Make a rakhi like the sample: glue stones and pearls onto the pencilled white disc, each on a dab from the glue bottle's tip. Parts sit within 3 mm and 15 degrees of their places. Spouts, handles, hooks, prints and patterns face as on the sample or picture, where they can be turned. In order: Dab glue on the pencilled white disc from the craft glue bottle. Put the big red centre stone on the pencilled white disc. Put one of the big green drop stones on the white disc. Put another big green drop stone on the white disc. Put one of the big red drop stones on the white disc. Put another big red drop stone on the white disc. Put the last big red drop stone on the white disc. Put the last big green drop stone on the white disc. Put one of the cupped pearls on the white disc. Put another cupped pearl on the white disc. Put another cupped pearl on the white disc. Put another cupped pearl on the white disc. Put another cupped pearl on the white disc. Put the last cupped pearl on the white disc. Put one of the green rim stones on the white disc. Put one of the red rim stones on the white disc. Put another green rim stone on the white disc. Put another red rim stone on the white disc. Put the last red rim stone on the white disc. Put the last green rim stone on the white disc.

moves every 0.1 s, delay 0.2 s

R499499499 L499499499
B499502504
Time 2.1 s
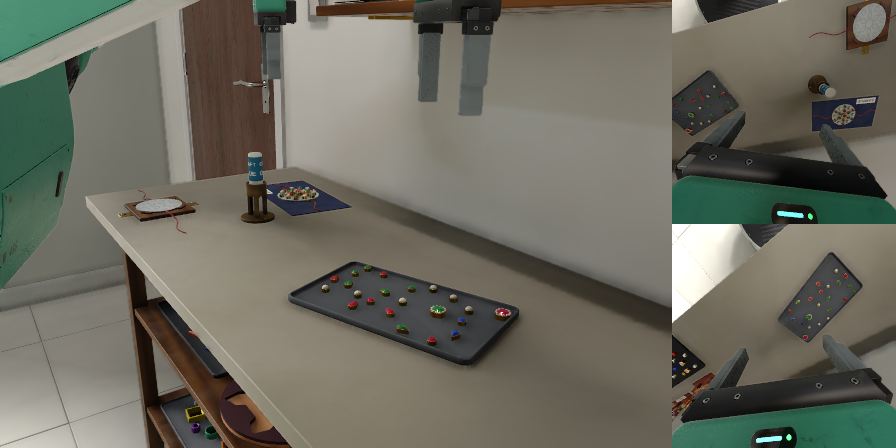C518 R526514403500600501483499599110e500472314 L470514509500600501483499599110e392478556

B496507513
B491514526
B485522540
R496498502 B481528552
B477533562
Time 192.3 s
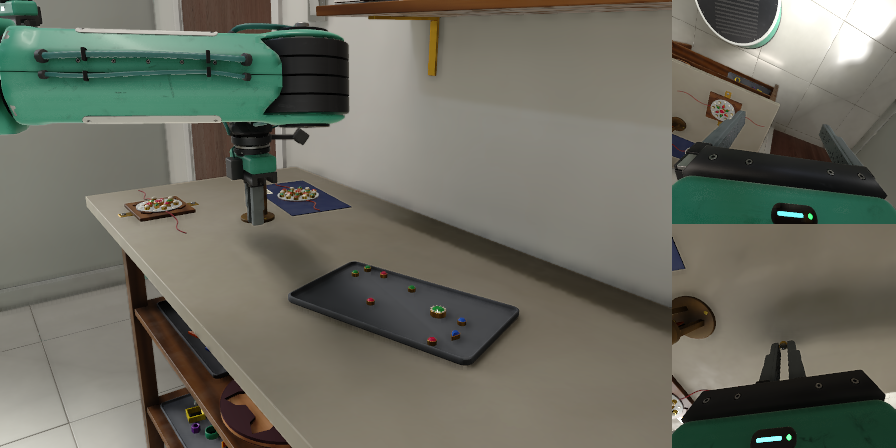C518 R460579503501600500546500411012e487508413 L334514569500600501428499569110e243477559

R454499534501508500500
R453499534501507500500
R453499534501507500500
R453499533500508501500
R454499533500508500500e470502544
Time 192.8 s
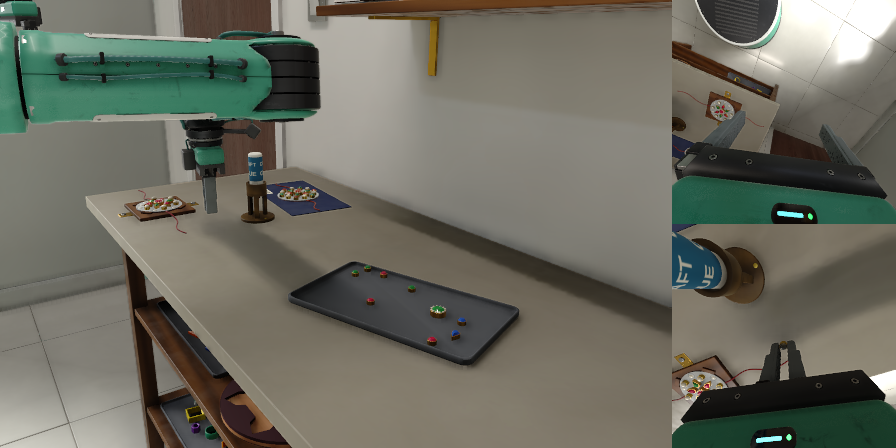C518 R436579522501600500533500406012e479510438 L334514569500600501428499569110e243478559

R454498533501508500500e468500542
R454498534501507500500
R453499534501507500500
R454499533501508500500
R456499531501508500500
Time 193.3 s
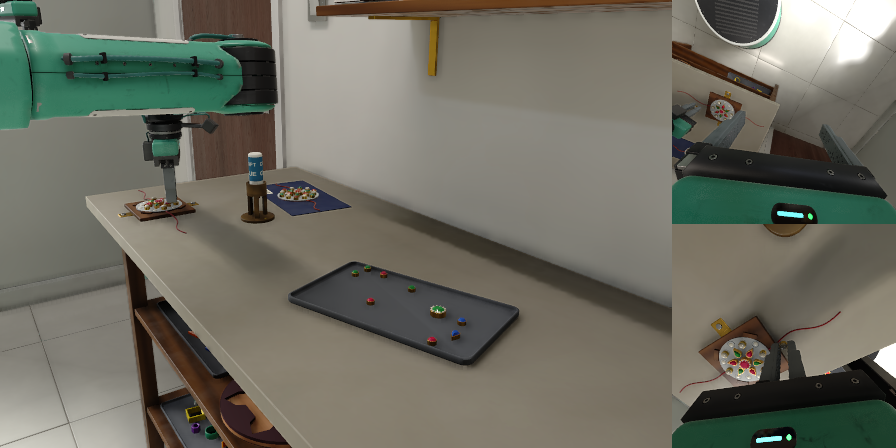C518 R412579541500600500520500402012e464512461 L334514569500600501428499569110e243477559

R461501528501508500500
R471503520501507500500
R483505512501506500500
R493506504
R498507500
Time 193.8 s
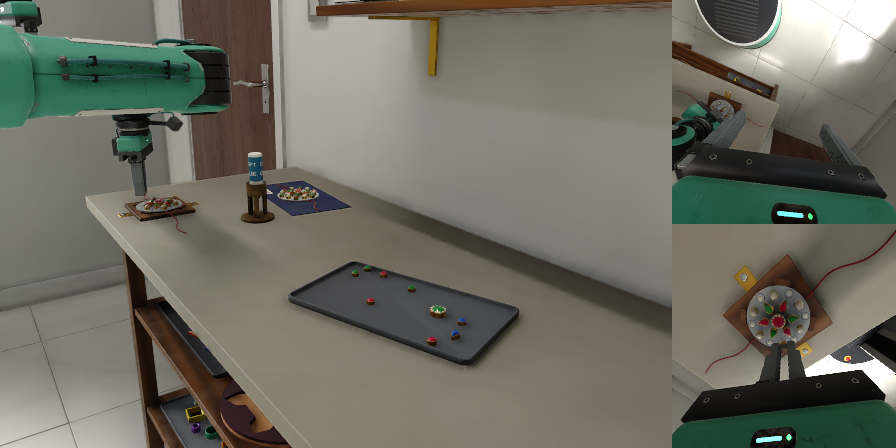C518 R394580555500600500507500400012e445514478 L334514569500600501428499569110e244477559

hold
R501501499500500500500
hold
hold
hold
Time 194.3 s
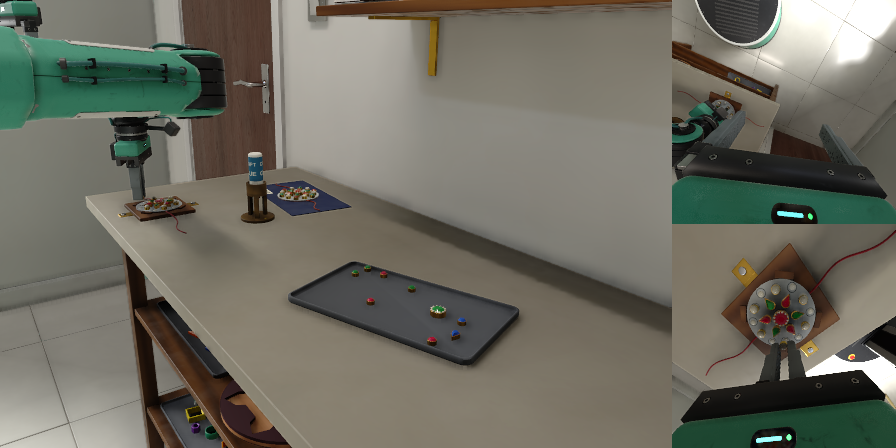C518 R392582557500600500504500400012e442515479 L334514569500600501428499569110e244477559

hold
R500499497
R501499497
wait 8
R500501498
R500503497500501500500
R500504498
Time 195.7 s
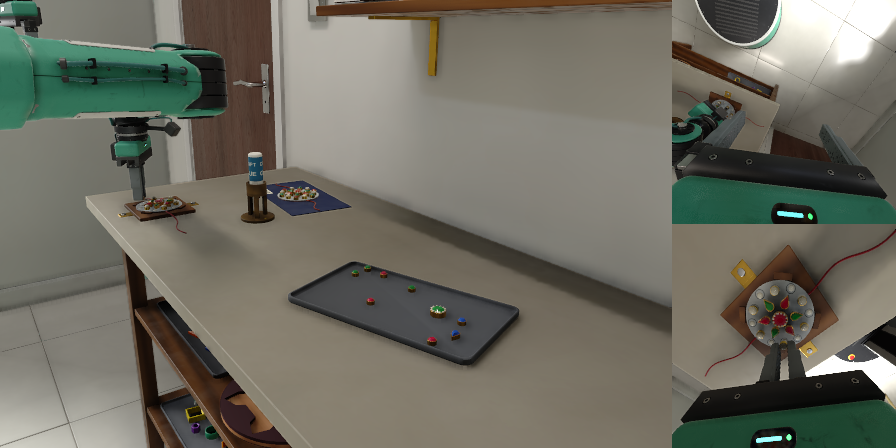C518 R392582556500600500504500400012e443515479 L334514569500600501428499569110e244477559

R500505498
R500505499
R500504499
R500502499
R500501498500500500503
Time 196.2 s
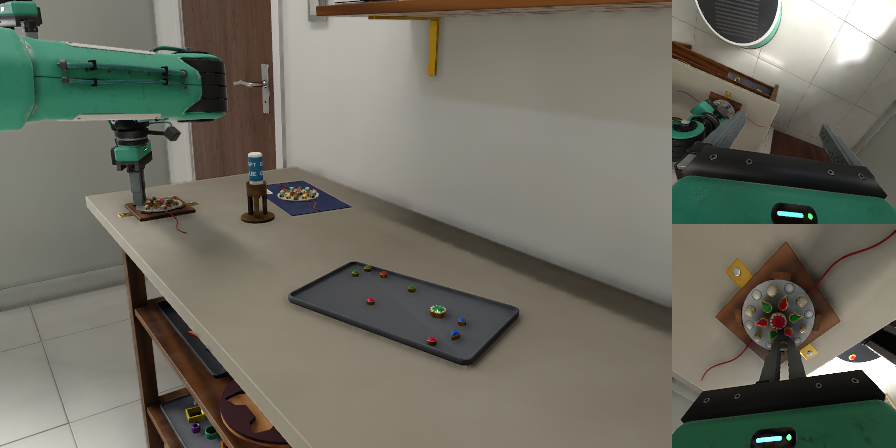C518 R392585556500600500503500400012e443517479 L334514569500600501428499569110e244477559

hold
R500500499
hold
hold
hold
hold
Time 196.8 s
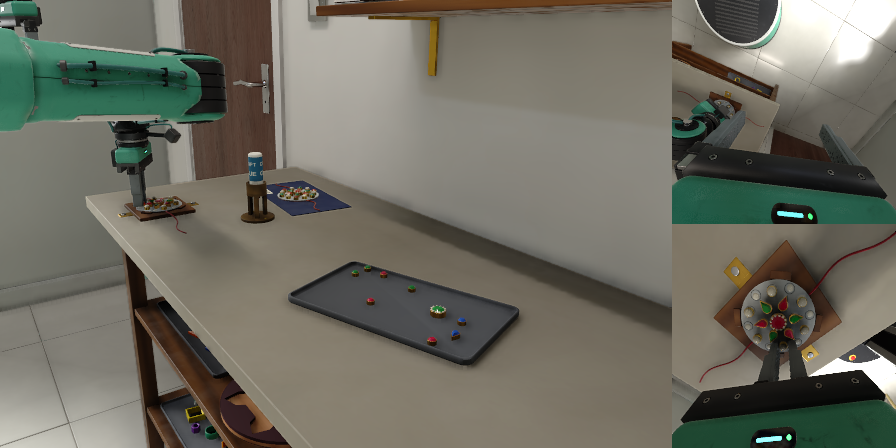C518 R392586556500600500503500400014e442517479 L334514569500600501428499569110e244477559

R500493499
R503486497
R515482487501498500500
R529484476500496500500
R540490469500493500500
R544495467500491500503
R545499466500491501500
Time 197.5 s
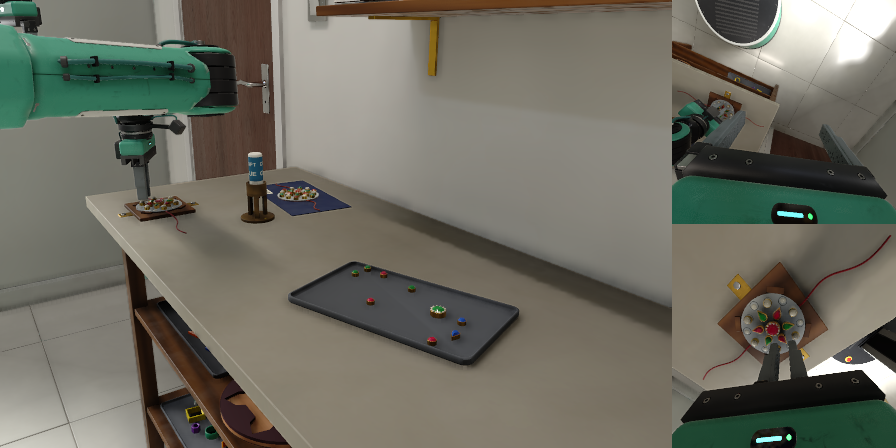C518 R398580551501600500506500400015e449514474 L334514569500600501428500569110e244477559

R545499466499491500500
R545500465499491500500
R544499465500491500500
R545499465500491500500
R545499466499491500500
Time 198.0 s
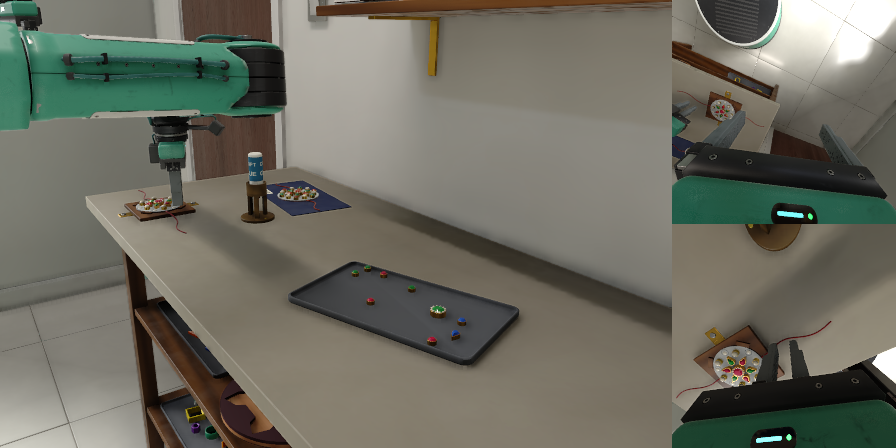C518 R419579536500600500520500402018e469512455 L334514569500600501428499569110e243477559

R545500466499491500500
R545500466500491500500e521495457
R545499465500491500500
R545499465500491500500
R545500465500491500500
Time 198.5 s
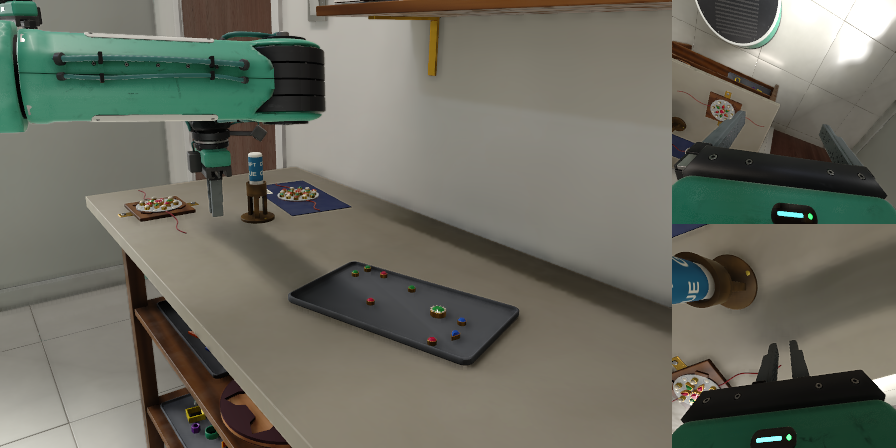C518 R444580516500600500537500407018e482510432 L334514569500600501428499569110e243477559

R545500466500491500500
R545499466499491500500
R545499466499491500500
R545499466500491500500e505495461
R545500466500491500500
